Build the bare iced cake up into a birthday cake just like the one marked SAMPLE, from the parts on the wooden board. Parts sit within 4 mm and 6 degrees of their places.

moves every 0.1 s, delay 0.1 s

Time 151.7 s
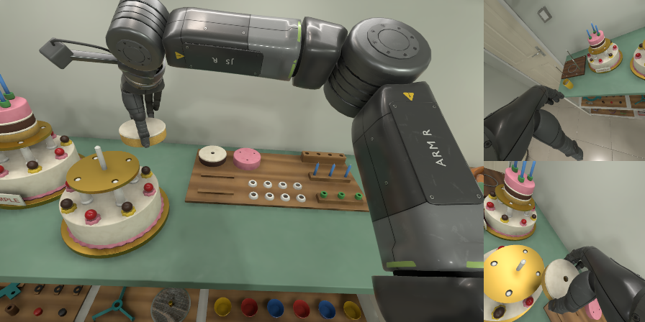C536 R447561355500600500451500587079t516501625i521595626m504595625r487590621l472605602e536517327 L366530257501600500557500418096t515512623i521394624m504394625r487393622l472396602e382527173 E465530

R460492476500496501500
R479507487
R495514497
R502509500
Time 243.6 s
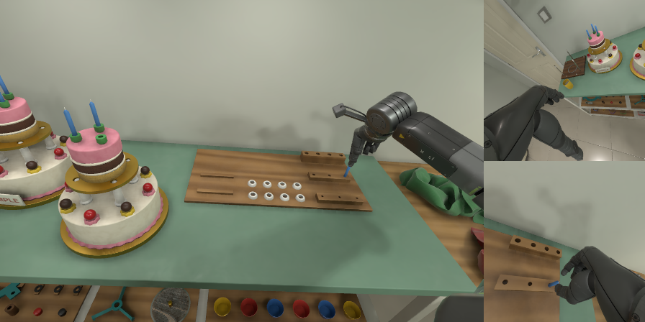C536 R590597393500600500538500592009t515530625i515564626m506543574r490540566l479539560e616561300 L366530257500600500557500418096t515512623i521394624m504394625r487393622l472396602e381527173 E465530

R500506498
R500513497t500503500i501496500
R501516498t500505499i501495499r500500499
R500513499t499503500i500497500r500501500
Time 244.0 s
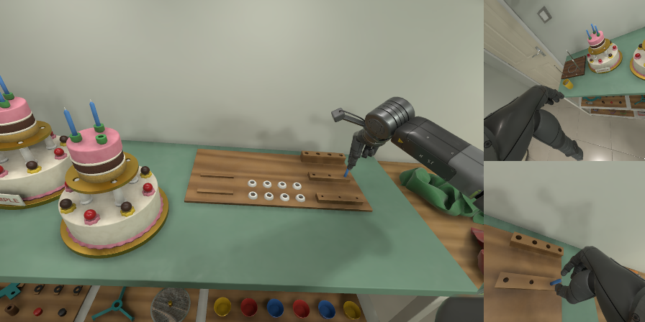C536 R590601392500600500538500592005t515532624i516561625m506543574r490540566l479539560e617561300 L366530257500600500557500418096t515512623i521394624m504394625r487393622l472396602e381527173 E465530

R500509499t499505500i500495500
Rt500504500
Rt500505500i500494500
R500499500
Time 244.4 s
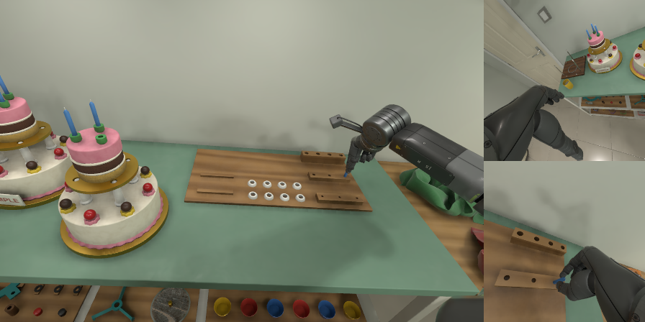C536 R590604392500600500538500592000t515536625i516557626m506543574r490541566l479539560e617561299 L366530257500600500557500418096t515512623i521394624m504394625r487393622l472396602e381527173 E465530

Rt501504498i501495498m500500499r500500499
Rt501507497i501492496m500500497r500500497l500500497
Ri501493497
Rt500509498i501492498m500500497r500500497
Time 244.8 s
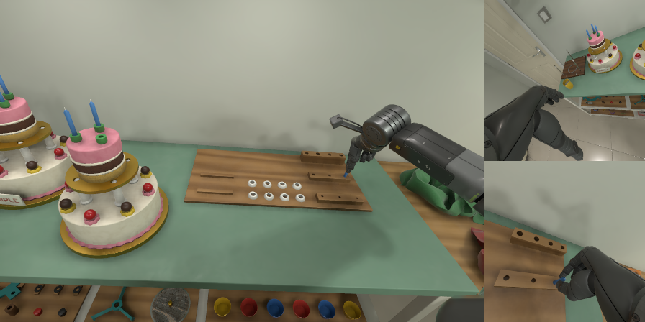C536 R590604392500600500538500592000t515537624i516556625m506543572r491541564l479539557e617561299 L366530257500600500557500418096t515512623i521394624m504394625r487393622l472396602e381527173 E465530

Rm500500497r500500497l501500498
R499493499t501508498m500500497l501501498
R499483499m500500497r499500497l500501498
R492473497500498500500
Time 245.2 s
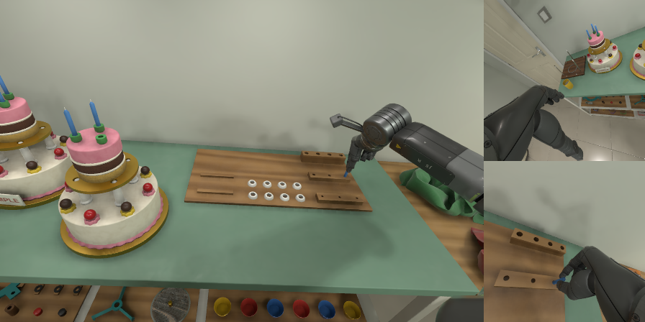C536 R590601392500600500538500592000t515538624i516556626m507543568r490541561l479540555e617561299 L366530257500600500557500418096t515512623i521394624m504394625r487393622l472396602e381527173 E465530

R478466493500496500500m500500497r500501497l500500498
R461467488500494500500
R447471483500493500500
R439476480500491499500m500501499r499501499l500501499
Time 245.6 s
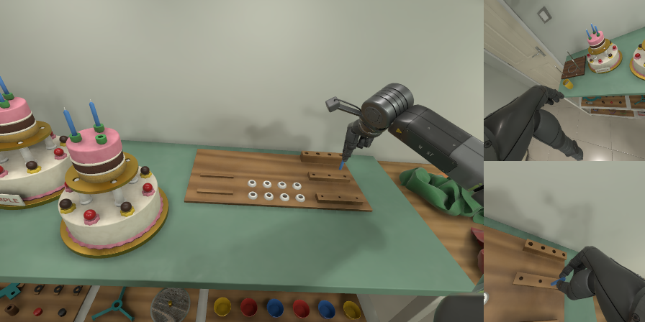C536 R576589388500600500531500595000t515538624i516556626m507544565r490541558l479540553e615559303 L366530257500600500557500418096t515512623i521394624m504394625r487393622l472396602e381527173 E465530

R435478479500490500500
R434478479500489500500
R436478479500488500500
R435478479499487500500e478476523 Le500500500
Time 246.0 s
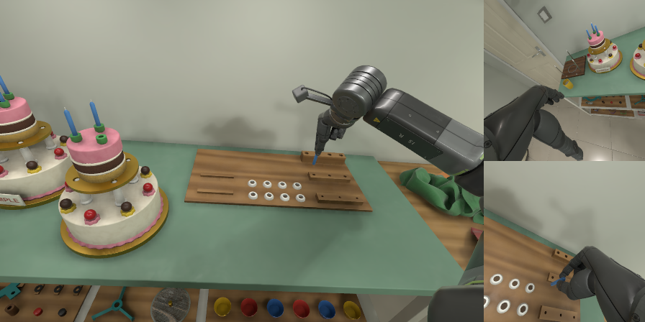C536 R551581380500600501517499599000t515538624i516556626m507545565r490542557l478541552e609553310 L366530257500600500557500418096t515512623i521394624m504394625r487393622l472396602e381527173 E465530

R435478479499487500500
R436477479500487500500
R436479479500486501500
R436478479500486501500e467474520
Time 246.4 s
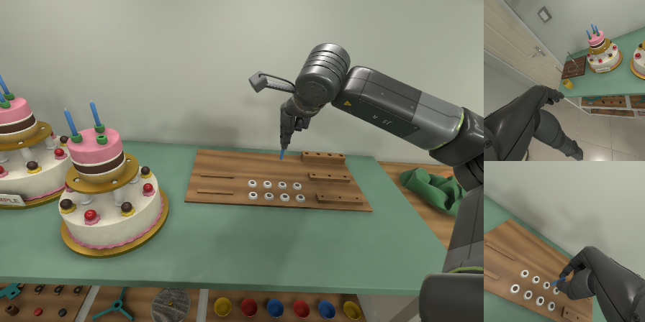C536 R525572372501600501499499600000t515538624i516556626m507545565r490542557l478541552e598543320 L366530257500600500557500418096t515512623i521394624m504394625r487393622l472396602e381527173 E465530

R436478479499486501500e462471519
R436477479500486500500e458470517
R437478479500486500500
R437478479500487501500
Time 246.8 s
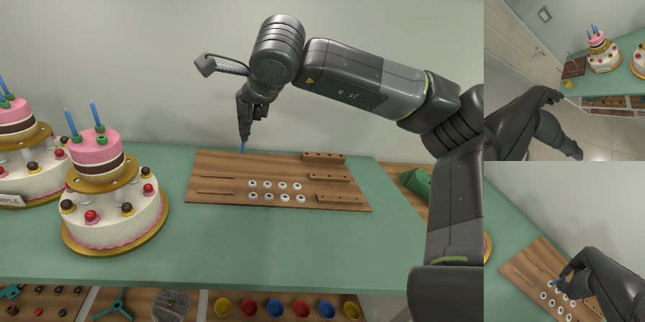C536 R499564364501600500480500598000t515538624i516556626m507545565r490542557l478541552e581531327 L366530257500600500557500418096t515512623i521394624m504394625r487393622l472396602e382527173 E465530

R436478479500487501500
R437478479500488501500
R437478479500488500500e447478503
R437478479500489500500e446479499
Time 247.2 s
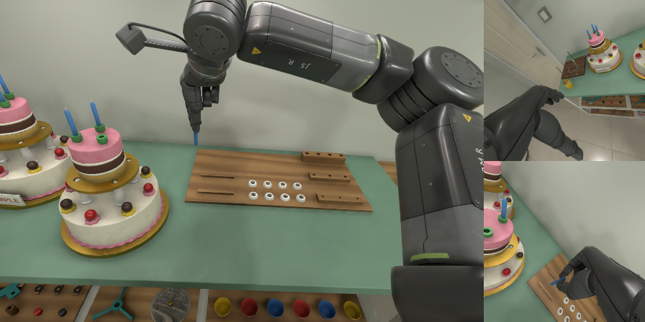C536 R474555356501600500463500593000t515538624i516556626m507545565r490542557l478541552e561522330 L366530257500600500557500418096t515512623i521394624m504394625r487393622l472396602e382527173 E465530

R437477479500489501500e446482496
R438478479500491501500e444485493
R441479481500492501500e445488490
R451485484501494501500e454491489
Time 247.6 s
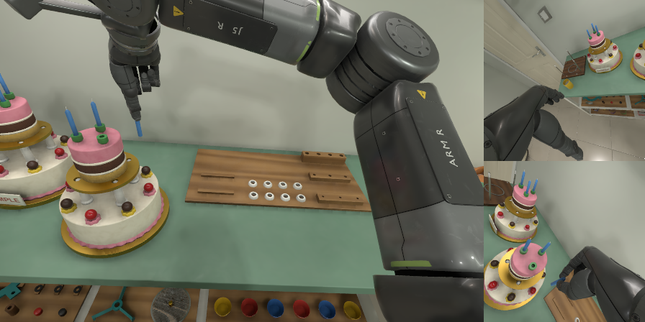C536 R449547348501600500451501587000t515538624i516556626m507545565r490542557l478541552e538516327 L366530257500600500557500418096t515512623i521394624m504394625r487393622l472396602e382527173 E465530

R467494489
R484500494500498501500
R495500498
hold
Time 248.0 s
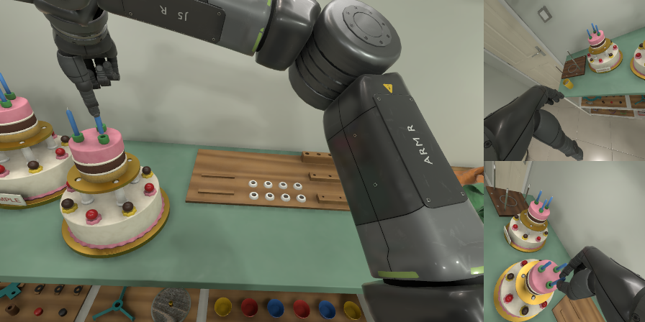C536 R439546345500600500448500585000t515538624i516556626m507545565r490542557l478541552e530515325 L367530257501600500557500418096t515512623i521394624m504394625r487393622l472396602e382527173 E465530

hold
hold
hold
hold
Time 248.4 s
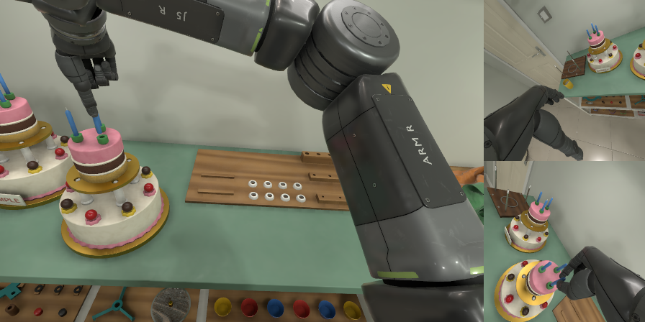C536 R439546345500600500448500585000t515538624i516556626m507545565r490542557l478541552e530515325 L366530257501600500557500418096t515512623i521394624m504394625r487393622l472396602e382527173 E465530

hold
R504499500
R504499500
hold
R502499500
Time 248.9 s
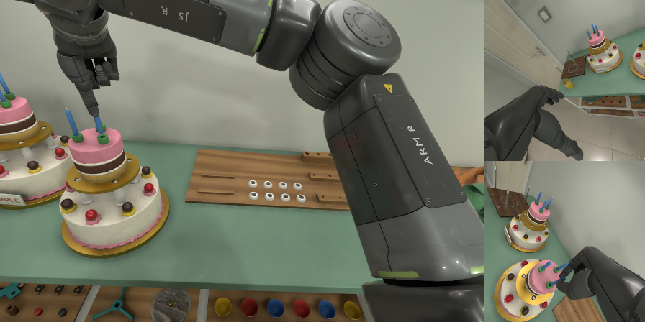C536 R439546345500600500448500585000t515538624i516556626m507545565r490542557l478541552e531515325 L366530257501600500557500418096t515512623i521394624m504394625r487393622l472396602e382527173 E465530

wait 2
R502500500
R501502500
R501503500
R501504500
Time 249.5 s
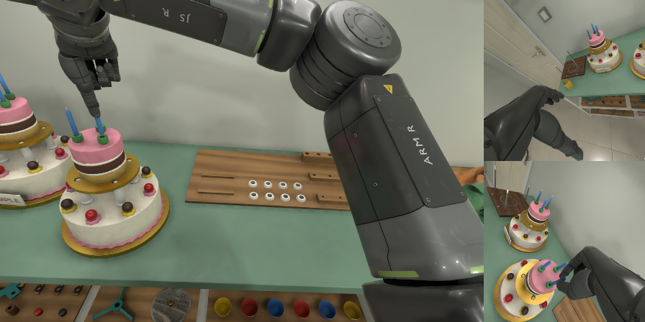C536 R439547345500600500448500585000t515538624i516556626m507545565r490542557l478541552e531515326 L366530257501600500557500418096t515512623i521394624m504394625r487393622l472396602e382527173 E465530

R501503500
R501503500
R502503500
R502504499
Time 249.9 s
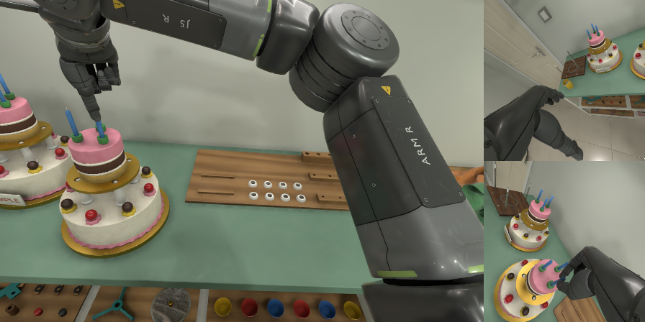C536 R439548345500600500448500585000t515538624i516556626m507545565r490542557l478541552e531516326 L366530257501600500557500418096t515512623i521394624m504394625r487393622l472396602e382527173 E465530

R502504499
R502503499
R503503499
hold
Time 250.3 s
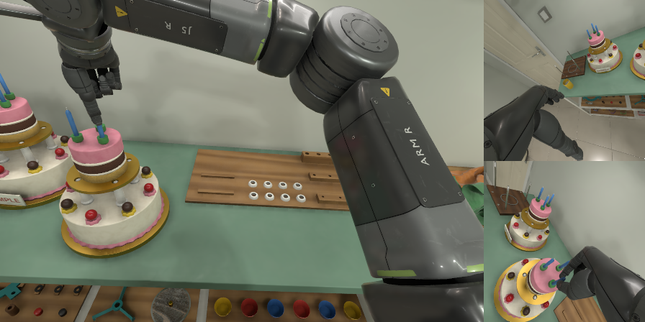C536 R439550345500600500448500585000t515538624i516556626m507545565r490542557l478541552e531517327 L366530257501600500557500418096t515512623i521394624m504394625r487393622l472396602e382527173 E465530

hold
Rt502507498
hold
hold
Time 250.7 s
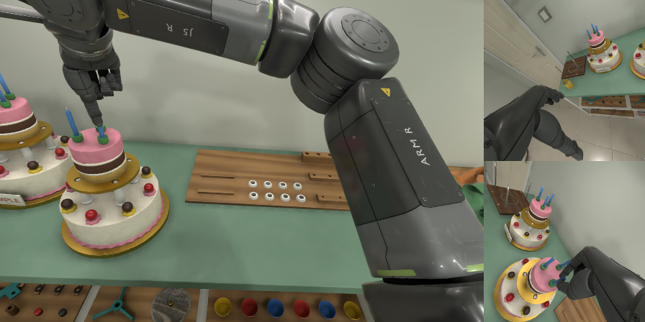C536 R440550345500600500448500585000t515538624i516556626m507545565r490542557l478541552e531517327 L366530257501600500557500418096t515512623i521394624m504394625r487393622l472396602e382527173 E465530

Rt501503499i501497499
Rt499500500i500501500
Rt500499500
Rt500498500i500502500
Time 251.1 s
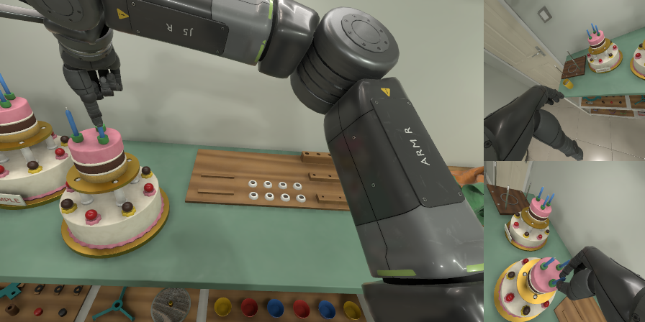C536 R440550345500600500448500585000t515536625i516557626m507545565r490542557l478541552e531517327 L366530257501600500557500418096t515512623i521394624m504394625r487393622l472396602e382527173 E465530

Rt500498500i500502500
Rt500496500i499504500
Rt500494500i499507500m500499503r500499504l500499503
Rt500496500i499505500m500498504l500499504
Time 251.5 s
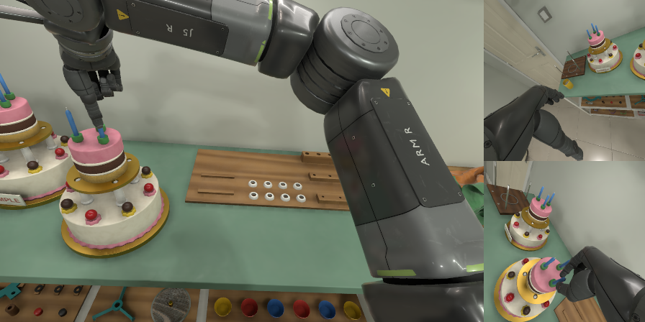C536 R440551345500600500448500585006t515532625i516561626m507544566r490542558l478541553e531517327 L366530257501600500557500418096t515512623i521394624m504394625r487393622l472396602e382527173 E465530

Rm500500503l500499502
Rm500500502r500500502l500500502
Rm500500502r500500502
Rl501500502
Rm500500502r500500502l501500502
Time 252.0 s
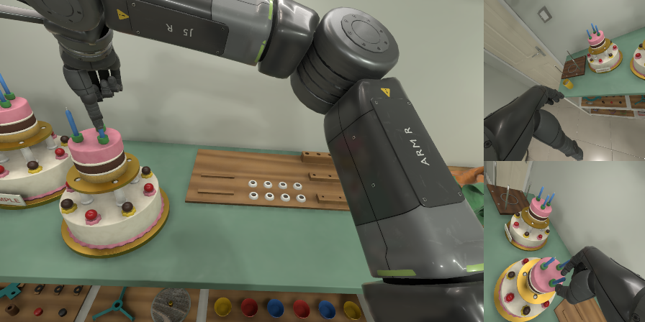C536 R440551345500600500448500585009t515530625i515564626m507543570r490541563l478540557e531517327 L366530257501600500557500418096t515512623i521394624m504394625r487393622l472396602e382527173 E465530

Rm500500502r500500502
R501491499m499500502r500500502l500500501
R502481499i500499500m499500502l500500501
R509472496t500495500i500505500m500500502r500499501
R519468493t500489500i500510500l501499501
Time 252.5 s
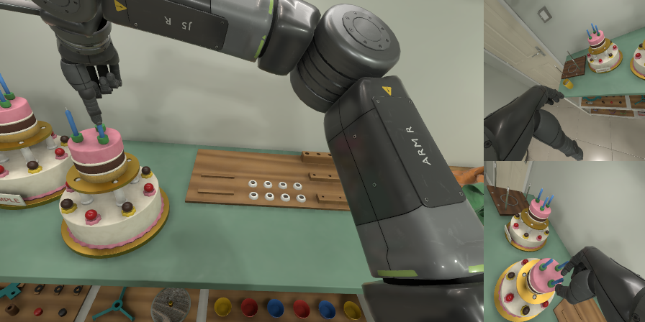C536 R440546344500600500448500585009t515530625i515564626m506543573r490541565l478540559e532514325 L366530257501600500557500418096t515512623i521394624m504394625r487393622l472396602e382527173 E465530

R532473488t500485499i500514499m500501501
R543484484
R539496485t500494500
R527503490
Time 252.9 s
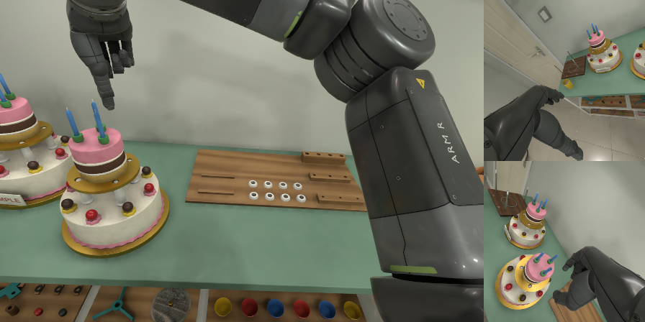C536 R453538340499600500448500585031t515515624i515578625m506544574r490540566l479539560e544512326 L367530257501600500557500418096t515512623i521394624m504394625r487393622l472396602e382527173 E465530

R513505495500500499500
hold
R502500499
hold
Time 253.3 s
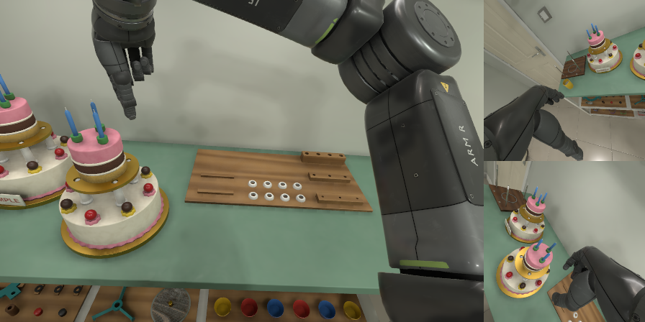C536 R457539338500600500448500585033t515514625i515579625m506544574r490540566l479539560e546512326 L366530257501600500557500418096t515512623i521394624m504394625r487393622l472396602e382527173 E465530

hold
hold
hold
hold
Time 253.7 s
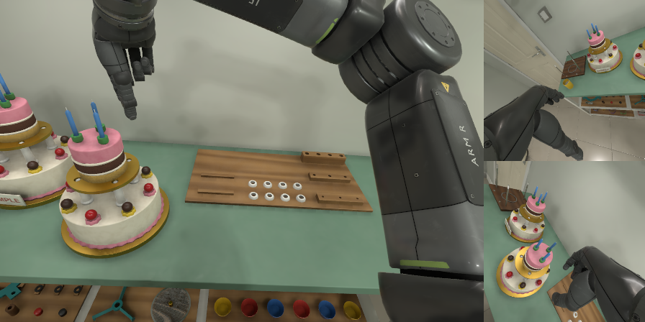C536 R457539338500600500448500585033t515514625i515579625m506544574r490540566l479539560e546512326 L366530257501600500557500418096t515512623i521394624m504394625r487393622l472396602e382527173 E465530

hold
hold
hold
hold
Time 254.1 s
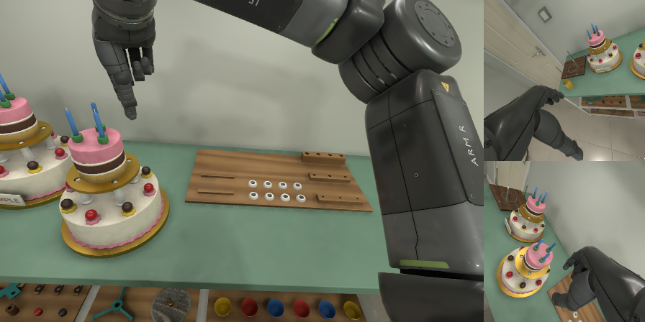C536 R457539338500600500448500585033t515514625i515579625m506544574r490540566l479539560e546512326 L366530257501600500557500418096t515512623i521394624m504394625r487393622l472396602e382527173 E465530

hold
hold
hold
hold
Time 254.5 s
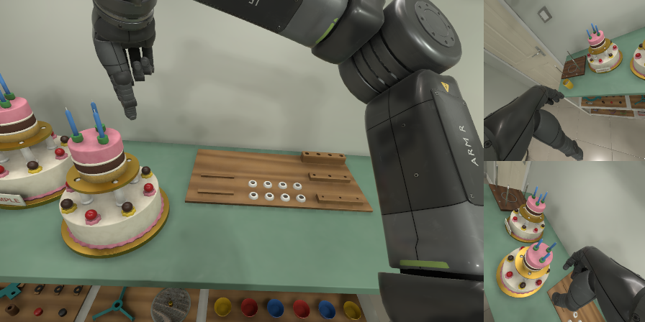C536 R457539338500600500448500585033t515514625i515579625m506544574r490540566l479539560e546512326 L366530257501600500557500418096t515512623i521394624m504394625r487393622l472396602e382527173 E465530

done
